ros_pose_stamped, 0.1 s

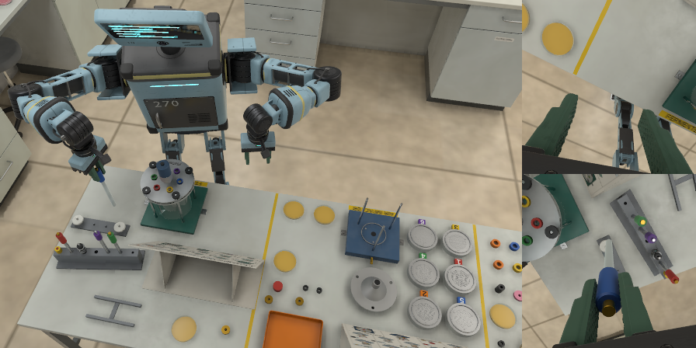R 494 -218 448, 0 0 -100, 91 -42 0, 20. L 387 279 339, 0 0 -100, 1 -100 0, 60. Base. Camera 1319 226 1539, -59 4 -81, 7 100 0
right_pose: {position: {x: 0.4939, y: -0.2179, z: 0.4477}, orientation: {x: -0.844, y: -0.536, z: -0.003, w: 0.000}}
right_gripper: {position: 0.0198}
left_pose: {position: {x: 0.3874, y: 0.2795, z: 0.3391}, orientation: {x: 1.000, y: 0.003, z: 0.000, w: 0.002}}
left_gripper: {position: 0.0601}
base: {forward: 0.0000, left: 0.0000, turn_left: 0.000}

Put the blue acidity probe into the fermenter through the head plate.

right_pose: {position: {x: 0.4652, y: -0.1733, z: 0.4597}, orientation: {x: -0.839, y: -0.544, z: 0.000, w: 0.006}}
right_gripper: {position: 0.0000}
left_pose: {position: {x: 0.3875, y: 0.2795, z: 0.3390}, orientation: {x: 1.000, y: 0.003, z: 0.000, w: 0.002}}
base: {forward: 0.0001, left: 0.0002, turn_left: 0.000}
